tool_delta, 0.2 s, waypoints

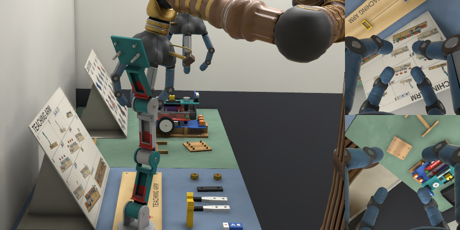R 54 352 1906, 0 100 0, -2 0 100, 89, tips 0 -54 179, 55 0 179, 0 55 179, -55 0 179. L -79 355 1401, -24 97 -4, 23 2 -97, 51, tips 0 35 179, 35 0 179, 0 -35 178, -35 0 179. Base. Camera 652, 1 27 96, 100 -2 0

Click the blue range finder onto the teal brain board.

done
